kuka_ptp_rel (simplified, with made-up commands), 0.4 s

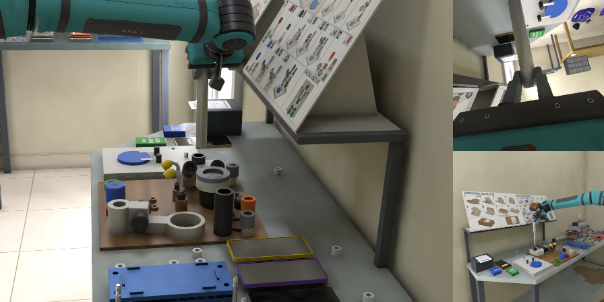R joints 9 5 91 52 85 -93, 735 69 271, 15 77 -62, -98 19 1, 24. Camera 51 -1216 637, 47 81 -35, 87 -49 4

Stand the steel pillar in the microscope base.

PTP_REL {A1 -0.53, A2 0.05, A3 0.11, A4 0.20, A5 -0.69, A6 -0.04}
GRIP(14.5)
